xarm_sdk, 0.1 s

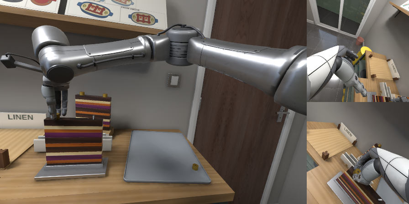R 742 -26 214, -1 0 -100, 95 -30 -1, 14, tips 16 36 134, 25 63 135, 6 69 136, -11 61 131. L 575 229 371, 64 -49 -59, -36 -87 33, 104, tips 9 10 133, 25 -112 135, 7 -113 135, -11 -113 131. Base. Camera 195 89 386, 66 -72 -21, -72 -69 9
right.set_servo_cartesian([741.8, -25.5, 213.9, -179.7, 0.1, 72.4])
right.set_gripper_position(115)
right.move_thumb(16.1, 35.7, 133.9)
right.move_index(24.5, 63.3, 134.7)
right.move_middle(6.4, 68.5, 135.5)
right.move_ring(-11.4, 61.2, 131.0)
left.set_servo_cartesian([574.6, 228.5, 370.7, 150.4, -47.5, 0.3])
left.set_gripper_position(850)
left.move_thumb(8.8, 9.9, 133.1)
left.move_index(24.9, -112.5, 134.8)
left.move_middle(6.5, -112.5, 135.3)
left.move_ring(-11.4, -113.3, 131.3)
base.move(0.0, 0.0, 0.0)

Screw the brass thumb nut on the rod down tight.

right.set_servo_cartesian([742.0, -24.3, 214.0, -179.7, 0.2, 47.4])
right.set_gripper_position(0)
right.move_thumb(18.1, 61.7, 123.9)
right.move_index(22.5, 49.3, 129.7)
right.move_middle(6.3, 57.4, 131.4)
right.move_ring(-11.5, 61.1, 131.0)
left.set_servo_cartesian([574.6, 229.7, 370.5, 150.4, -47.5, 0.3])
